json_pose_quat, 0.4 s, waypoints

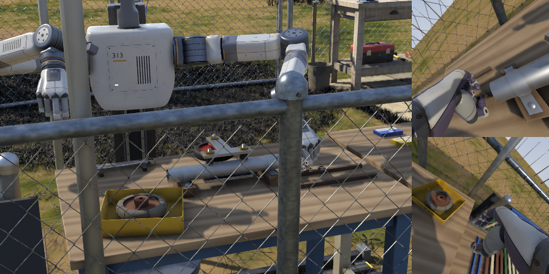R 609 -205 223, 0 0 -100, 100 0 0, 45, tips 15 17 124, 24 76 126, 6 77 125, -10 40 66, -21 39 59. L 570 442 24, 0 0 -100, -97 -26 0, 12, tips 17 -28 106, 18 -66 108, 6 -43 75, -10 -40 66, -22 -39 59. Base. Camera 2090 -86 651, -94 16 -31, 17 98 -2
{"right": {"position": [0.609, -0.205, 0.223], "rotation": [0.000, 0.708, 0.706, 0.000], "gripper": 0.045, "thumb": [0.015, 0.017, 0.124], "index": [0.024, 0.076, 0.126], "middle": [0.006, 0.077, 0.125], "ring": [-0.010, 0.040, 0.066], "little": [-0.021, 0.039, 0.059]}, "left": {"position": [0.570, 0.442, 0.024], "rotation": [0.001, 0.793, -0.609, 0.000], "gripper": 0.012, "thumb": [0.017, -0.028, 0.106], "index": [0.018, -0.066, 0.108], "middle": [0.006, -0.043, 0.075], "ring": [-0.010, -0.040, 0.066], "little": [-0.022, -0.039, 0.059]}, "base": [0.000, 0.000, 0.000]}

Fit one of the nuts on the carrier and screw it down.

{"right": {"ring": [-0.010, 0.040, 0.065], "little": [-0.021, 0.039, 0.058]}, "left": {"position": [0.569, 0.442, 0.005], "rotation": [0.001, 0.796, -0.606, 0.000], "index": [0.018, -0.067, 0.108], "ring": [-0.010, -0.040, 0.067]}}
